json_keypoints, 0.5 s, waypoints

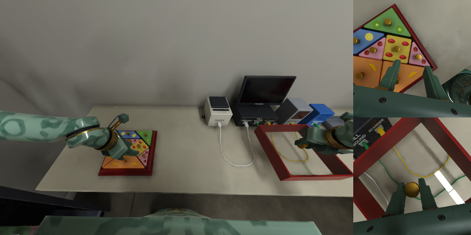R 370 -513 994, 35 -16 -92, -43 -90 -1, 25. L 345 187 982, 24 -26 -93, -72 -70 0, 44. Base. Head 1 49. Camera 126 0 1428, 66 1 -75, 2 -100 0
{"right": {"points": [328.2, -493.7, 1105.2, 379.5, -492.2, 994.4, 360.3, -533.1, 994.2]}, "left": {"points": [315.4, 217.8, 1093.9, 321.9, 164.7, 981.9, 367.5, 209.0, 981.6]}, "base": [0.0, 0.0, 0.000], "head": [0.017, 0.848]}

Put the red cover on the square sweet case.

{"right": {"points": [330.4, -376.1, 1124.2, 377.6, -373.9, 1013.5, 374.0, -393.6, 1013.4]}, "left": {"points": [303.1, 329.1, 1161.7, 309.1, 276.0, 1049.6, 354.7, 320.2, 1049.1]}, "base": [0.0, -0.1, 0.000], "head": [0.014, 0.846]}
